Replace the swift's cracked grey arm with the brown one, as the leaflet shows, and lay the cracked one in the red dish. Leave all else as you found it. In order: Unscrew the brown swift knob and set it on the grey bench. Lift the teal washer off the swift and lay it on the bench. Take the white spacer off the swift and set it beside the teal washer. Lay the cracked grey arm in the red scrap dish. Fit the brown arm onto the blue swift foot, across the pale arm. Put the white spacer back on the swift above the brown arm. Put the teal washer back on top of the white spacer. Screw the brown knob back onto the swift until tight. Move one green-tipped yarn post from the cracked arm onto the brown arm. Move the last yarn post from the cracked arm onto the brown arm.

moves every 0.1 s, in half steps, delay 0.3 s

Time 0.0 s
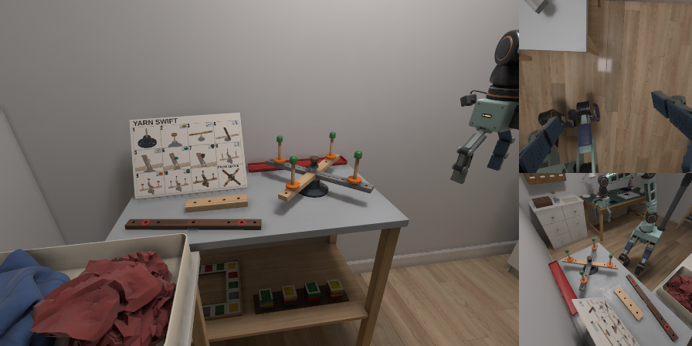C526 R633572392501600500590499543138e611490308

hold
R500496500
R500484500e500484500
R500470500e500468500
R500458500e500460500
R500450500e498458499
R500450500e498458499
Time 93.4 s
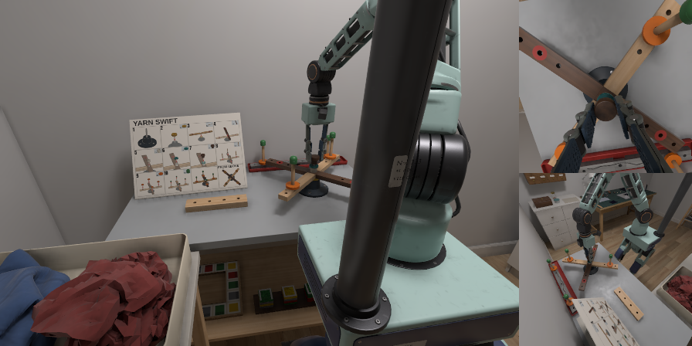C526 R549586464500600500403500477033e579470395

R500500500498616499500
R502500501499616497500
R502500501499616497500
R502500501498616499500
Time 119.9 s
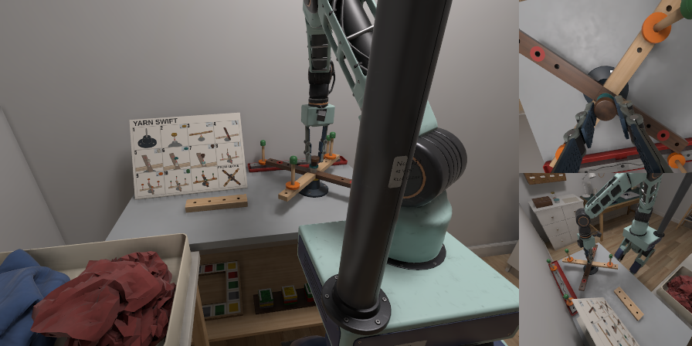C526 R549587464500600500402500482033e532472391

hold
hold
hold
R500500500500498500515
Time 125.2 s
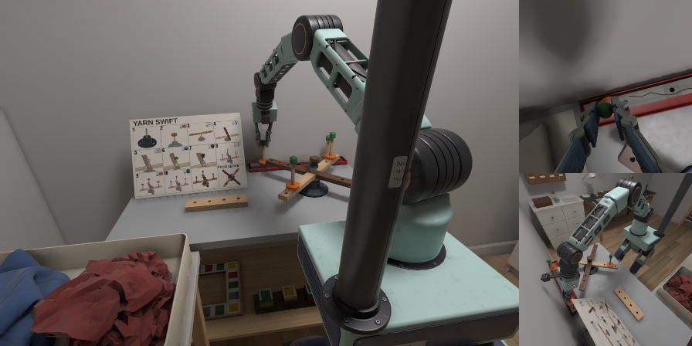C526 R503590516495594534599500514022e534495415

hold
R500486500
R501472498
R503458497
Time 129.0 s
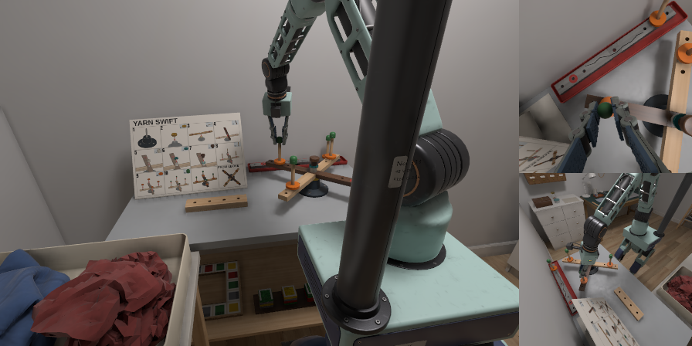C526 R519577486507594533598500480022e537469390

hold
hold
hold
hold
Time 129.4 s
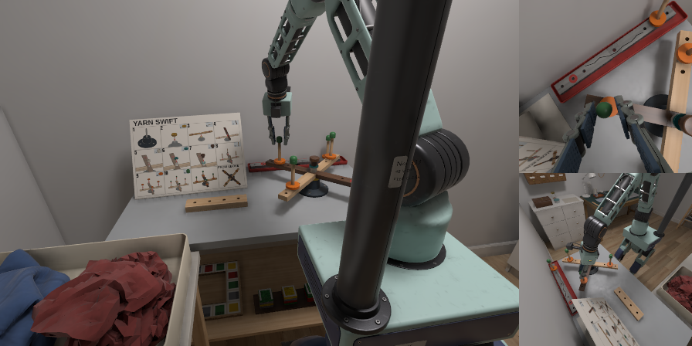C526 R519577486507594533598500480046e537469390

R499492497
R498480493
R499466487
R497456484
R509452493500498500500
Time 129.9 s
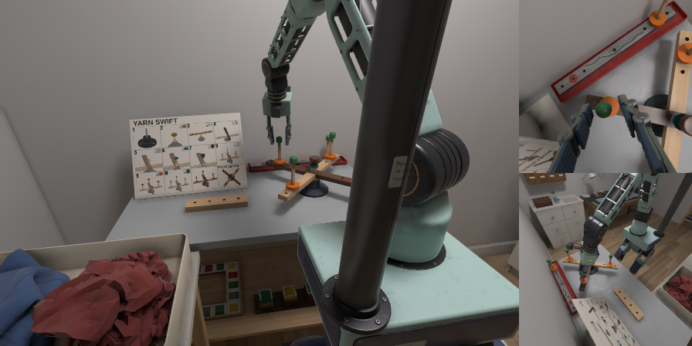C526 R519576486507594533598500480046e537469388

R528454506500494500500
R552468526500490500500
R571486544500484500500
R581500556498478499500
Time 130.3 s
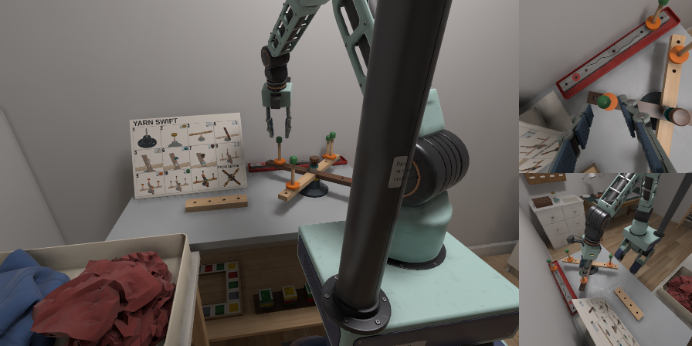C526 R520566484507594534598500481046e541465384

R584508562500474500500
R583516563500476500500
R580522565500482500500
R578524564502488501500
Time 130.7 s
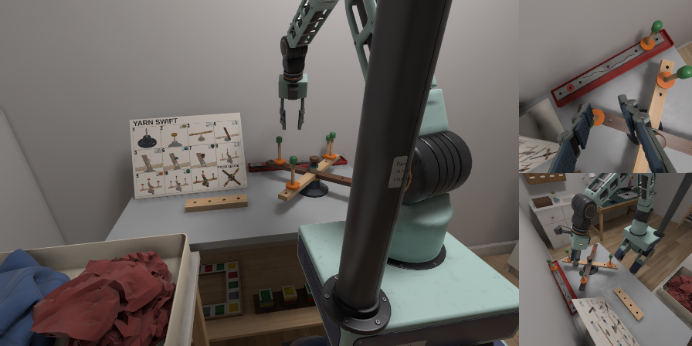C526 R535563494502594534600500495046e549467391

R580524565502490501500
R581522563502492501500
R578524564500494500500
R575524561501494498500
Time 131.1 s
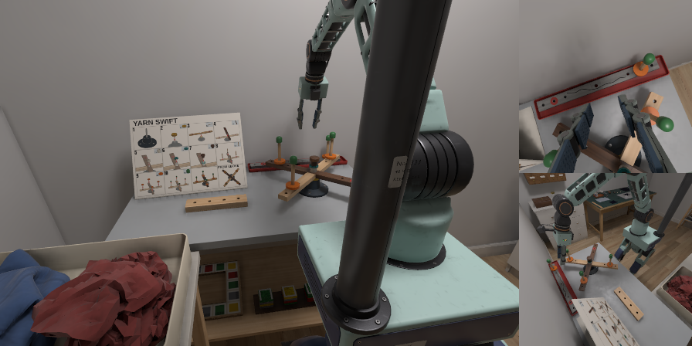C526 R553568508498594534600500507046e559475403

R571526557503494499500
R557524543
R536522529502498501500
R514518514
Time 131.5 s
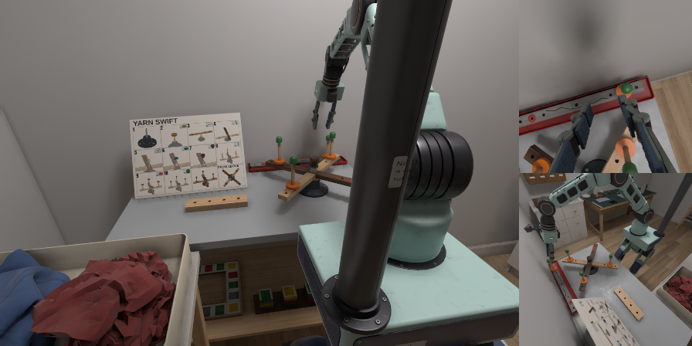C526 R570573522496594533599500513046e568488415

R505518504
R500512500
R500506500
hold
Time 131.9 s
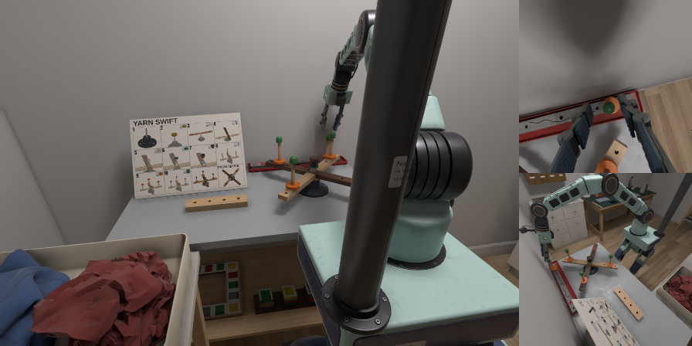C526 R577578527495594534599500514046e571493419

hold
R499512497
R501524498
R501536498
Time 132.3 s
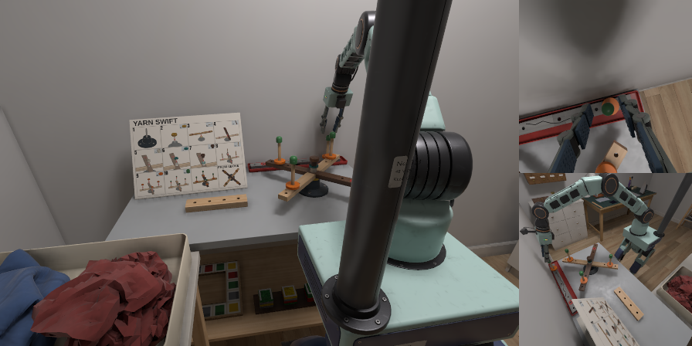C526 R577579527495594534599500514046e571494419

R501538498
R500534500
R500528500500502500460
R500516500500502500460
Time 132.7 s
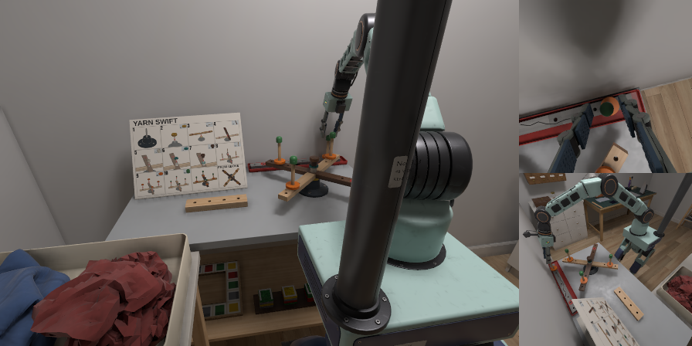C526 R577586527495594534599500514046e571495420

R500504500500500500460
R500498500500498500462
hold
hold
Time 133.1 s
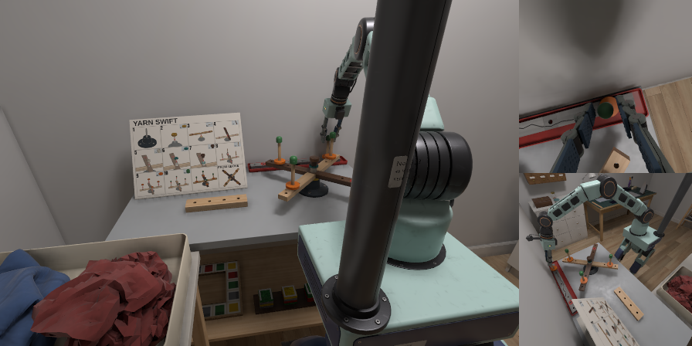C526 R577590527495594534599500513026e571496420

hold
hold
R500488500
R500474500
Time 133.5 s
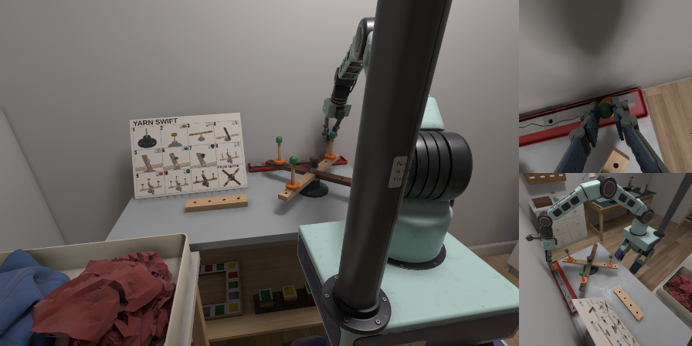C526 R577590527495594534599500514022e572497420

R501462498
R501456492500502500500
R506444472500510500500
R511436449500516500500
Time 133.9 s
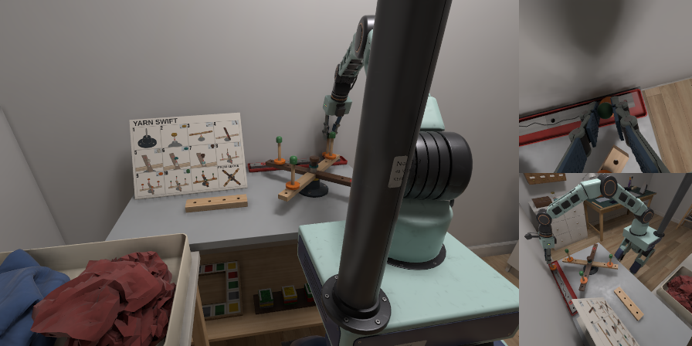C526 R577585527495594534599500514022e571495419

R515438427498522499500
R520450413498526499500
R520458407498526499500
R516464401497524501500
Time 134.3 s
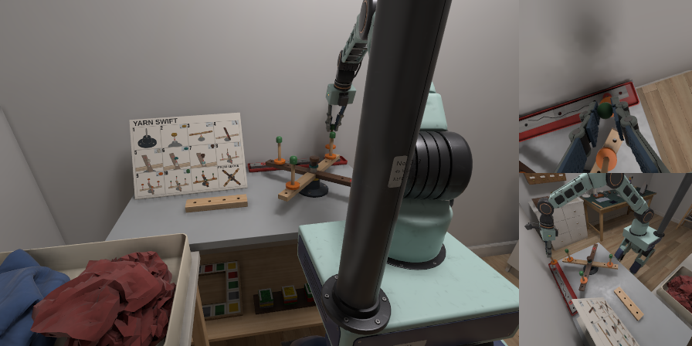C526 R579572516499594535600500503022e569481409

R509476398497518501500
R500488397498510499500
R496496398
R491500394
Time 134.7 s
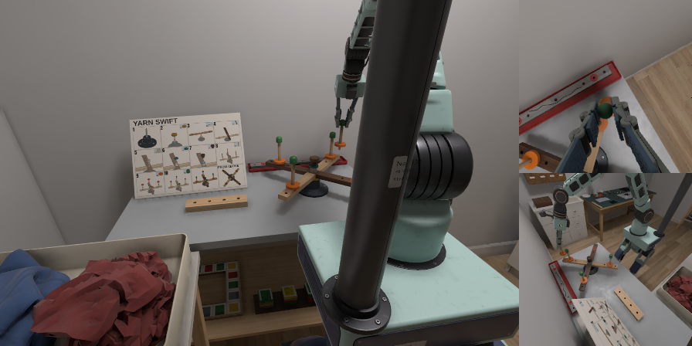C526 R582565495505594535599500486022e566466391

R490500396497502501500
R490502396497504501500
R491502394
R490502396498504499500
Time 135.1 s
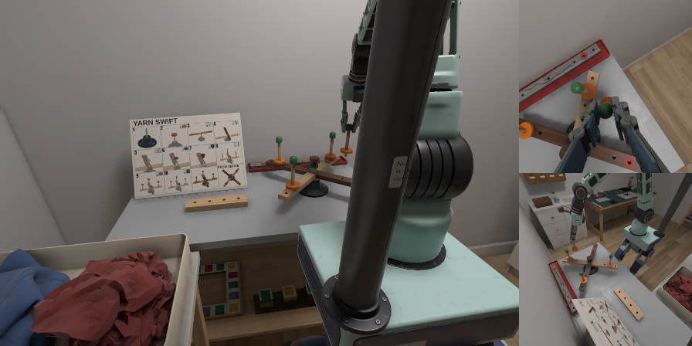C526 R581564472506594535599500484022e564457372

R492502403
R492504414496504500500
R494508438
R496514464
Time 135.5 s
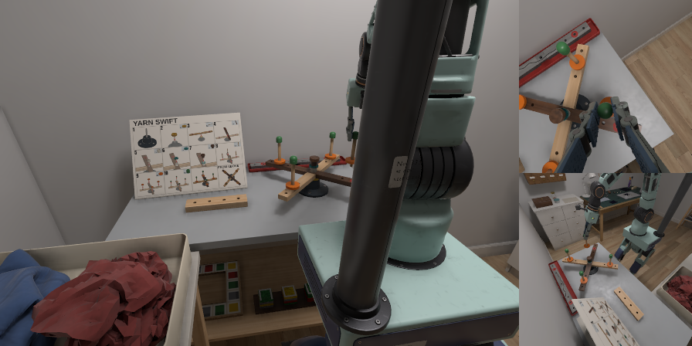C526 R579565450507593535598500481022e564453352

R499518487
R500518496
hold
hold
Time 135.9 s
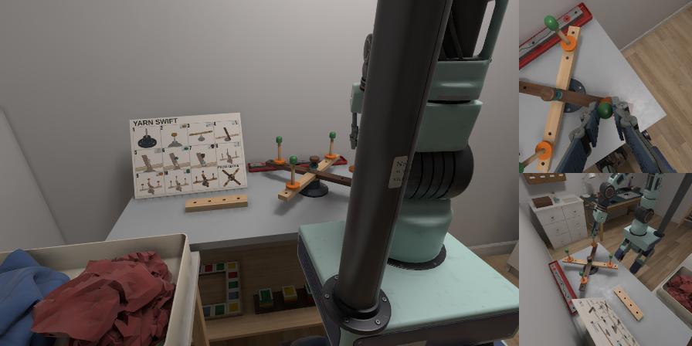C526 R578568440507594533598500480022e564452346

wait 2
R499500502
R499502504
R500506506
R500508504
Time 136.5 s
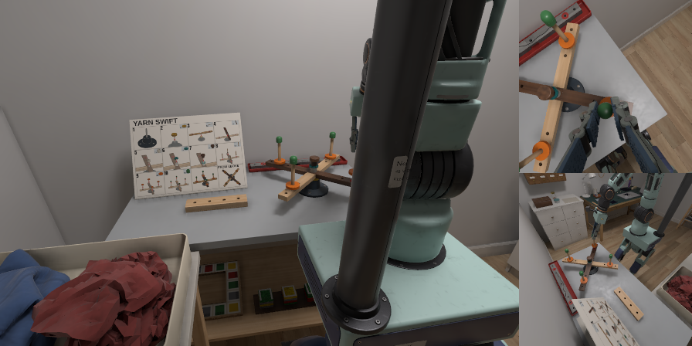C526 R578569440507594533598500480022e564452346

R499510502
R501510498
R500512500
R500512500502502501500
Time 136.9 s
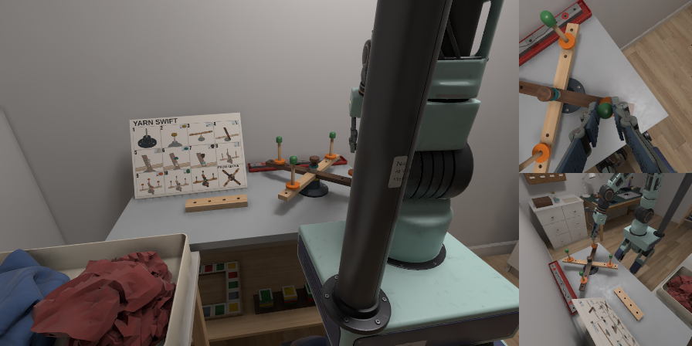C526 R578570441507594533598500480022e564452348

R500512500
R501510498500500500500
R500510500
R500512500
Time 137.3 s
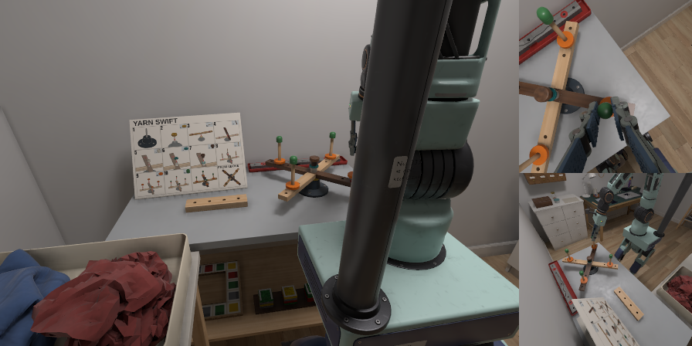C526 R578573441507594533598500479022e564453350

R500512500
R500510500
R500506500
hold
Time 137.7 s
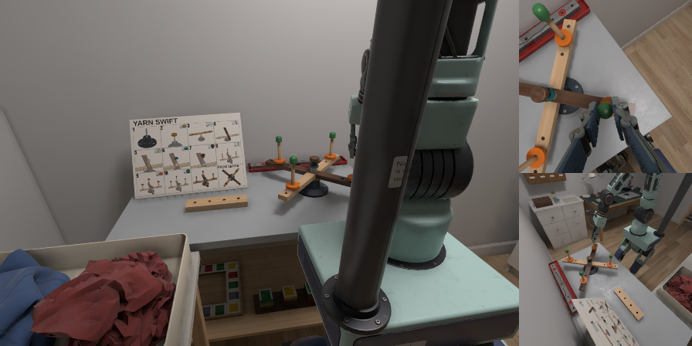C526 R578575441507594533598500479022e564453352

hold
R500502500500500500524
hold
hold
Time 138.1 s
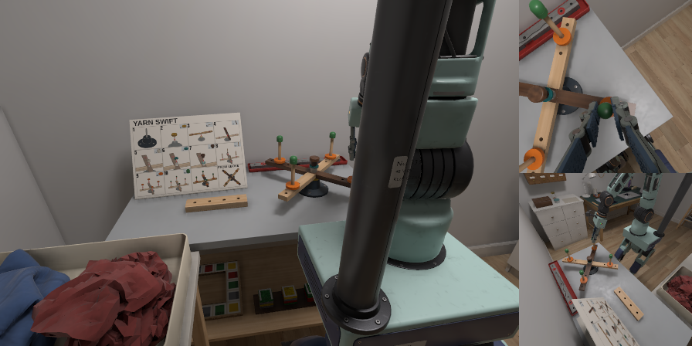C526 R578576441507594533598500479022e564453353

hold
hold
hold
R499494497
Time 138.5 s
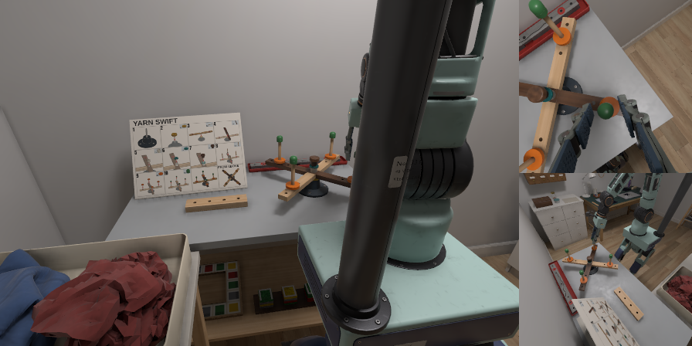C526 R578577441507594533598500479046e564453353

R498482495
R497468490
R497454486
R496456483
R497474490
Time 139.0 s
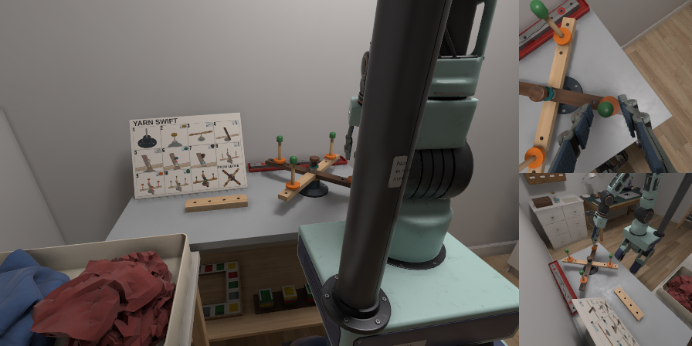C526 R578574440507594533598500479046e564452349

Re511500493
hold
Re513500501
hold
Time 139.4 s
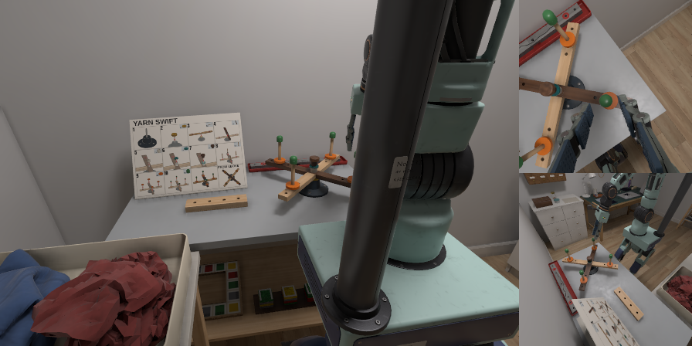C526 R577567437507594534598500479046e564452342

Re513502499
hold
Re513502499
R501488498501500498521
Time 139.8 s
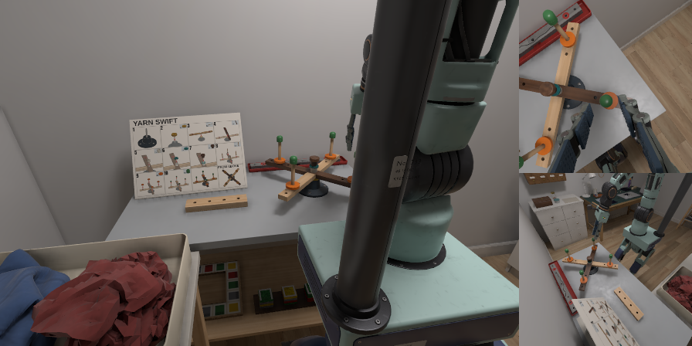C526 R577567437507594533598500479046e567452342

R497458490
R496436481500500500524e533506442
R497444484e531508452
R499464491e516506474
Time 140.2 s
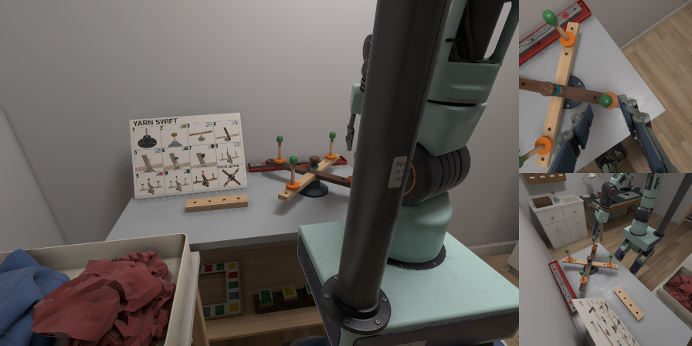C526 R577565437508594533598500479046e570453338

R499484497
hold
hold
hold
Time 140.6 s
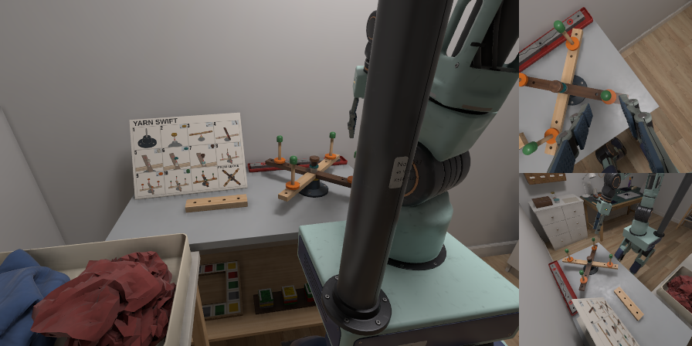C526 R577554434507594534598500479060e575454330

hold
hold
hold
hold
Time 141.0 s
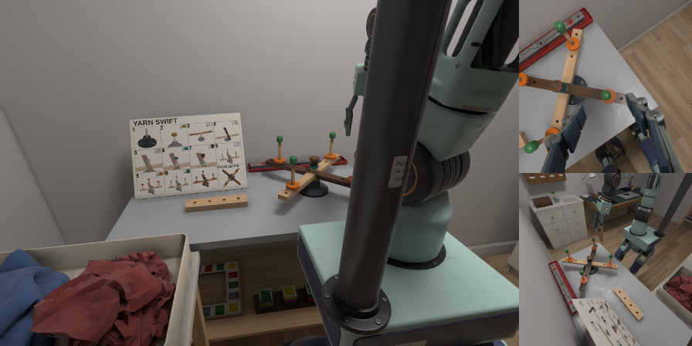C526 R577554434507594533598500479070e575454331

hold
hold
hold
hold
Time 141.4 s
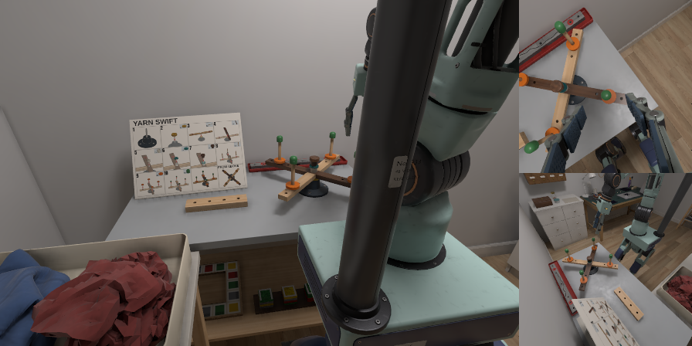C526 R577554434507594533598500479070e575454331

hold
hold
hold
hold
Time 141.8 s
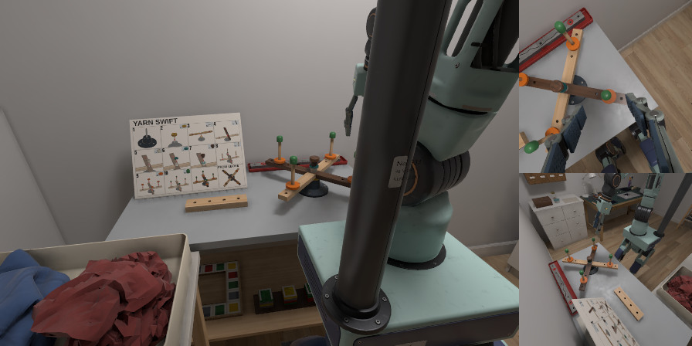C526 R577554434507594533598500479070e575454331

done
